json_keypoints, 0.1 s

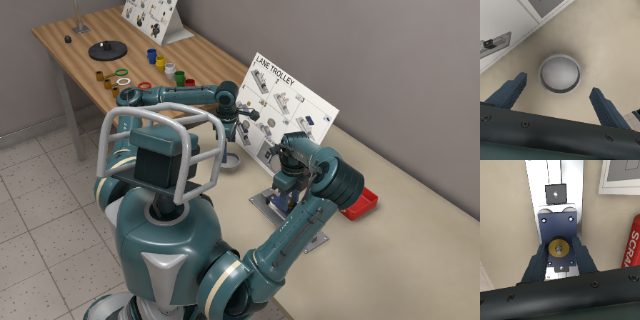R 395 -59 71, -1 0 -100, 100 4 -1, 38. L 429 240 71, 0 1 -100, -84 -54 0, 100. Base. Camera -360 -650 1029, 52 55 -65, 73 -69 0
{"right": {"points": [395.9, -58.4, 191.4, 365.8, -60.1, 71.7, 424.0, -57.7, 71.2]}, "left": {"points": [429.1, 239.6, 191.4, 379.2, 207.8, 71.1, 479.5, 272.8, 71.6]}, "base": [0.0, 0.0, 0.000]}

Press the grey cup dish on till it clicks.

{"right": {"points": [396.4, -58.4, 191.2, 367.7, -68.6, 71.5, 422.6, -49.1, 70.8]}, "left": {"points": [429.2, 239.6, 170.6, 379.2, 207.7, 50.3, 479.5, 272.7, 50.8]}, "base": [-0.1, 0.0, 0.000]}
